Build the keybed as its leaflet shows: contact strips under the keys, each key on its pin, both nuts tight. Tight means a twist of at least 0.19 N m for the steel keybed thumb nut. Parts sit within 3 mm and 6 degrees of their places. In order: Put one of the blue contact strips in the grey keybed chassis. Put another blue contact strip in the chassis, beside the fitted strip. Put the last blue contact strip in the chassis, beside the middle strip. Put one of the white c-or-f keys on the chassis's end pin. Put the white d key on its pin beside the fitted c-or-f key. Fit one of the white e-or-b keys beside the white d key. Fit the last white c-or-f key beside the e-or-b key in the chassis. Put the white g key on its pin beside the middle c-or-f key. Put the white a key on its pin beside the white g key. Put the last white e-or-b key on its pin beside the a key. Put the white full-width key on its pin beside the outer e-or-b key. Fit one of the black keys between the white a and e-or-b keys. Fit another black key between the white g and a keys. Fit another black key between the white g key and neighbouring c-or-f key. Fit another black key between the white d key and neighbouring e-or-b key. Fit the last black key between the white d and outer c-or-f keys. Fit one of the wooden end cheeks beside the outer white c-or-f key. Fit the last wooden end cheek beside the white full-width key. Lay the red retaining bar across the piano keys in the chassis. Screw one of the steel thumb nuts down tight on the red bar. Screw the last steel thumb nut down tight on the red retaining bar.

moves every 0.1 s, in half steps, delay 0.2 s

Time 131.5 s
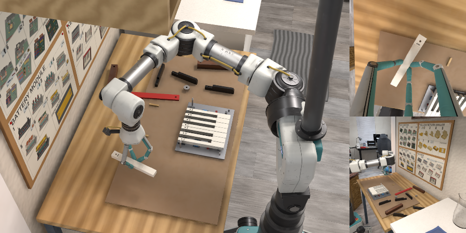C549 R468850502499600499548501588018t500479699i507509697m493509697e514775582

R595498594502490498500
R595498594502490498500
R595498594500488498500
R595498594500488498500
R595496594500488498500
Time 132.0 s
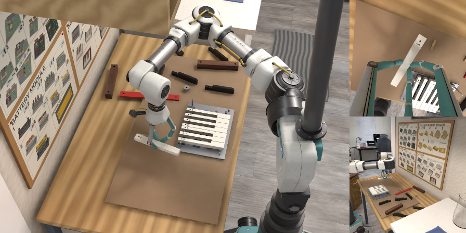C549 R488850523499600500540500592018t500479699i507509697m493509697e534778602

R594496592502488498500i498492498m502492498
R592496592502490498500
R592498592502490498500
R595498594502490498500
R595498594502488498500
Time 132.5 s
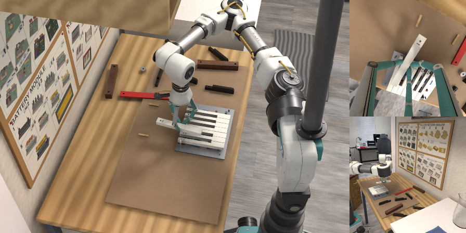C549 R508850543499600500532501595018t500479699i508509697m492509697e562783617

R594498592502488498500
R592504590500488498500e670542504
R584514582500490500500e660544494
R563530561e626536490
R538542534502496500500e580522490
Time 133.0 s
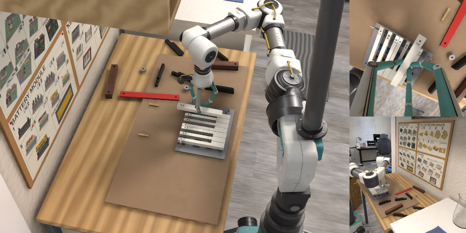C549 R527851564500600500524500597018t500479699i508509697m492509697e598792621

R517534513e538510494
R506518504e516504497
Re510502498
R502498498
hold
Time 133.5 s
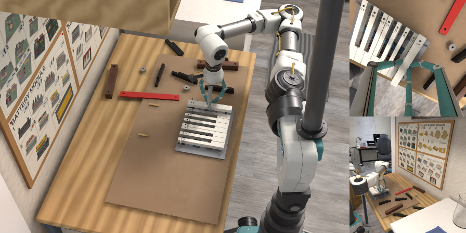C549 R534857571500600500521500598018t500479699i508509697m492509697e607794619

hold
hold
hold
R500498496
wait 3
R502500498498500502500
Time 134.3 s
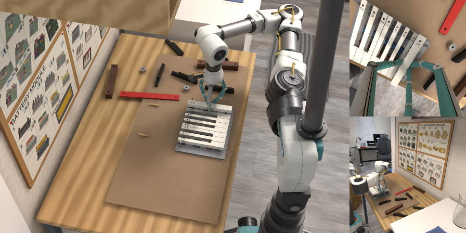C549 R534858571500600500522500598018t500479699i508509697m492509697e607794619

R502502500496500502500
R502504500
R502504500498502502500
R502504498
R502506498
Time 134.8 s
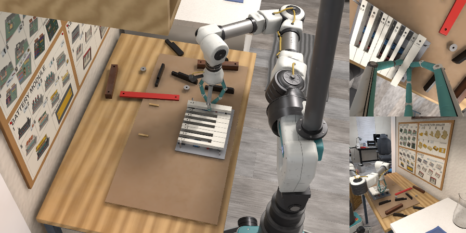C549 R534859571499600498522502598018t500479699i508509697m492509697e609794619

R502508496
R502510498
R502508498
R502504498t500509498i499494499m501494499
Rt500503499i499498499m500498499
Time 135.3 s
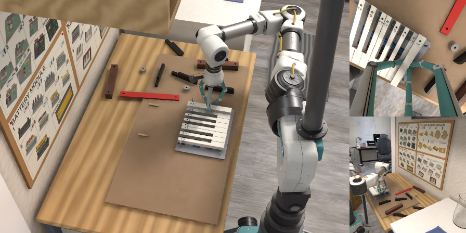C549 R533861571498600498522502597018t500479699i508509697m492509697e610794619

Rt500499500i501500500m499500500
Rt500499500i501500500m499500500
Rt500498500i502500500m498501500
Rt500497500i503501500m497501500
Rt500495500i508503501m492503501
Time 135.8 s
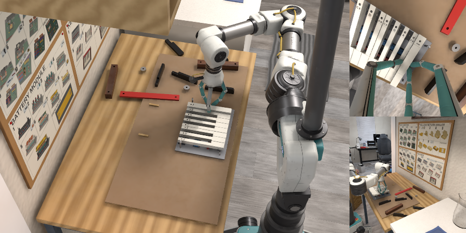C549 R534861571498600498522502597020t500477699i508510697m492510697e610794619

Rt500494501i511503502m490503502
Rt500494501i509502502m491502502
Ri506500501m494500501
R502500498m497500501
Rt500497500
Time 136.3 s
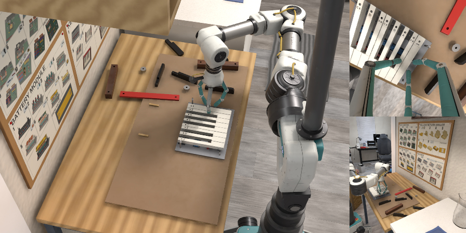C549 R534861571498600498522502597039t500471699i520513699m480513699e610794619

Rt500502500
Ri501500500m499500500
Rt500503500
hold
R502496498t500502500
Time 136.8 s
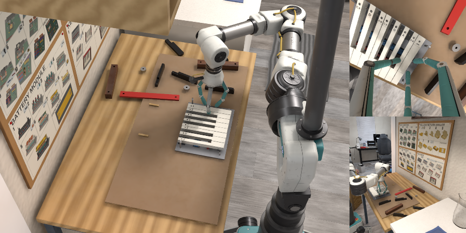C549 R534861571498600498522502597042t500471700i522513699m477513699e610794619

R502484498
R502470498
R500450498
R500438496t500501500
R500438496e490502504
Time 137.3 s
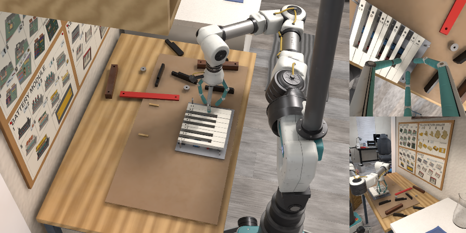C549 R534857571498600498522502597041t500473700i522513699m477513699e609794619

R502450498t500501500e492504498
R502468498e498506500
hold
hold
hold
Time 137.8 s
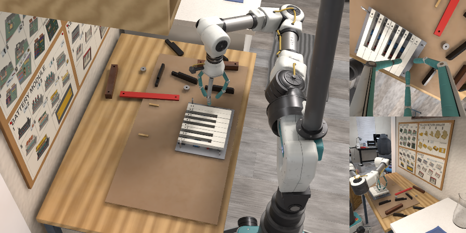C549 R534848571498600498522502597040t500474700i522513699m477513699e607794619

B500499500
B497492500
B493480500
B488465500
B485453500
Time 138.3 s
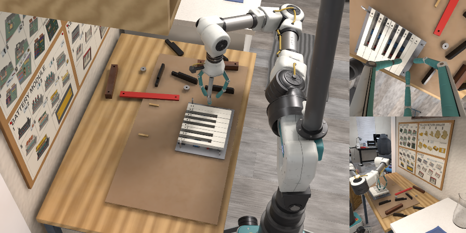C549 R535847573498600499522501597040t500474700i522513699m477513699e609795623

B482446500
B482445500
B483448500
B485457500
B488469500
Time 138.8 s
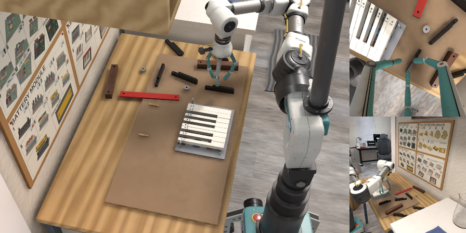C549 R544849602498600498522502597040t500474700i522513699m477513699e619795649

B493483500
hold
hold
hold
hold
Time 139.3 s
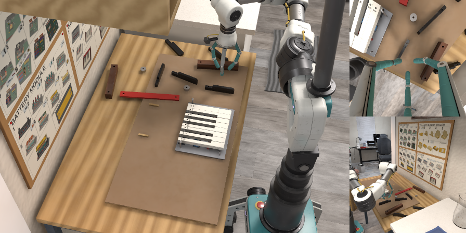C549 R548848609498600498522502597040t500474700i522513699m477513699e619794658

hold
hold
hold
hold
hold
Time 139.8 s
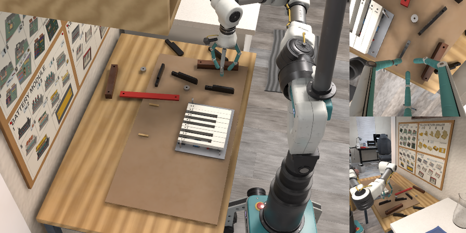C549 R548848609498600498522502597040t500474700i522513699m477513699e621794658

hold
R497498482502500500500t500505500i496498500m504497500
R494500468502500498500
R492514460504500496500t500505500m504497500
R492530462
R495542476t500506498i493496498m507496498
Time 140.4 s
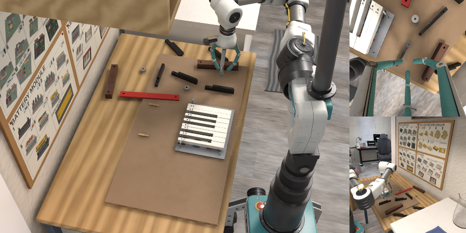C549 R547849606499600499522501597030t500479700i519511699m481511699e616793659

R499540486t500501500i499500500m501500500
R502526496t500504499i495498499m505497499
R502512496t500498501i502501501m498501501
hold
Ri502501501
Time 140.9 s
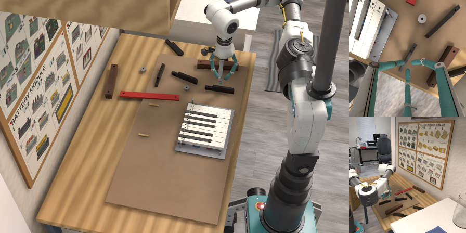C549 R546856603500600500523500597021t500483699i515509698m486508699e613792659

R502498498
hold
hold
hold
R504498500
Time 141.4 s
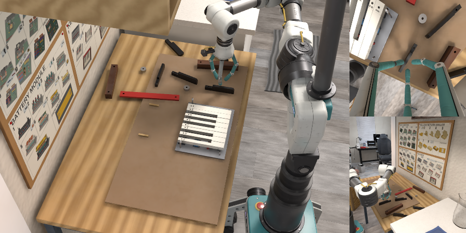C549 R546856603500600500522500597025t500481699i517510699m484509699e614792659

hold
hold
R502496498
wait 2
R500512498
R500526496
R502538496
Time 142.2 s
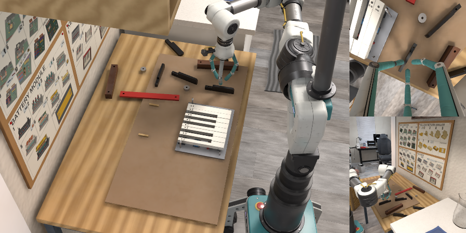C549 R546857603500600500523500597025t500481699i517510699m484509699e614792659

R502540496
R502536498
R502528498
R502518498
hold
